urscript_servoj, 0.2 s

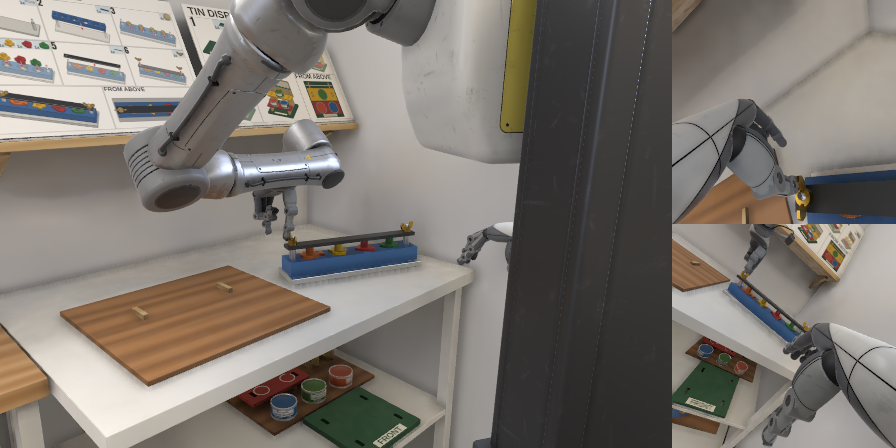R joints -34 13 -29 133 -4 -41 1, 357 -159 62, 31 12 -94, 88 33 34, 104, tips 9 -10 133, 25 112 135, 7 113 135, -11 113 131. L joints 37 37 -59 102 13 -92 94, 638 205 99, 0 0 -100, -85 -52 0, 30, tips 13 -17 134, 17 -80 135, 7 -47 80, -11 -43 71. Torso joints 904. Base. Camera -485 400 415, 93 -27 -25, -28 -96 2
servoj([-0.5917, 0.2191, -0.5027, 2.3196, -0.0670, -0.7125, 0.0142]) # right
rq_move(0) # right
set_thumb([0.009, -0.010, 0.133]) # right
set_index([0.025, 0.112, 0.135]) # right
set_middle([0.007, 0.113, 0.135]) # right
set_ring([-0.011, 0.113, 0.131]) # right
servoj([0.6425, 0.6426, -1.0232, 1.7884, 0.2323, -1.6049, 1.6471]) # left
rq_move(181) # left
set_thumb([0.013, -0.017, 0.134]) # left
set_index([0.017, -0.080, 0.135]) # left
set_middle([0.007, -0.047, 0.080]) # left
set_ring([-0.011, -0.043, 0.071]) # left
set_torso([0.904])
set_base([0.000, 0.000, 0.0000])

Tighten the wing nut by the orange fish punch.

servoj([-0.5910, 0.2200, -0.5022, 2.3192, -0.0655, -0.7127, 0.0147]) # right
servoj([0.6453, 0.6368, -1.0247, 1.7844, 0.2288, -1.6075, 1.6509]) # left
rq_move(192) # left
set_thumb([0.014, -0.023, 0.134]) # left
set_index([0.017, -0.081, 0.136]) # left
set_ring([-0.011, -0.044, 0.071]) # left
